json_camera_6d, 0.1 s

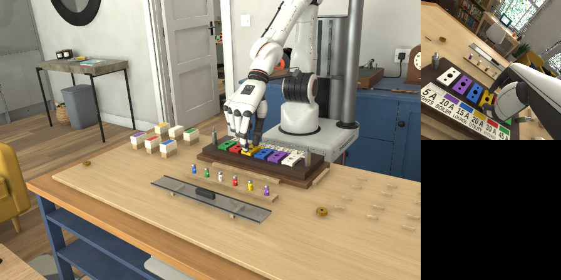R 126 11 1125, 5 94 35, -61 30 -73, 19, tips 22 40 175, 22 96 177, 9 63 89, -15 61 80, -31 60 73. Base. Camera 1358, -7 -93 -37
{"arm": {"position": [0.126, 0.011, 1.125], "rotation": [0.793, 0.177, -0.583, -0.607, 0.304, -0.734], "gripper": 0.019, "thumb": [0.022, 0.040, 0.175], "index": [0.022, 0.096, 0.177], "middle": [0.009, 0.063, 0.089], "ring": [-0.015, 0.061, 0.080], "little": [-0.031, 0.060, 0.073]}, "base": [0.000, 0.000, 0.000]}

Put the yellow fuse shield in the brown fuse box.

{"arm": {"position": [0.131, 0.013, 1.128], "rotation": [0.793, 0.177, -0.582, -0.606, 0.323, -0.727], "gripper": 0.004, "thumb": [0.023, 0.057, 0.170], "index": [0.024, 0.078, 0.172], "middle": [0.009, 0.064, 0.089], "ring": [-0.015, 0.061, 0.079], "little": [-0.030, 0.059, 0.073]}, "base": [0.000, 0.000, 0.000]}
